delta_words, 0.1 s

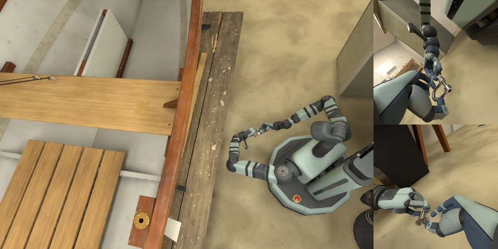R 228 1781 670, -74 44 -51, -36 38 85, 6, tips 13 26 105, 13 53 106, 5 36 61, -8 34 55. L 183 1804 673, 34 91 24, -75 42 -51, 13, tips 14 -21 91, 15 -56 91, 6 -37 53, -9 -36 46. Camera 1917, -18 90 40, 98 19 0

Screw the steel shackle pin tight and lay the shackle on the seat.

R left 1 up 2 away 3 tipaway 18 ccw 10 tipleft 12 close 1t500500500i500500499m500500500r500500500 L right 0 close 13t500490495i502511494m500500500r500500500
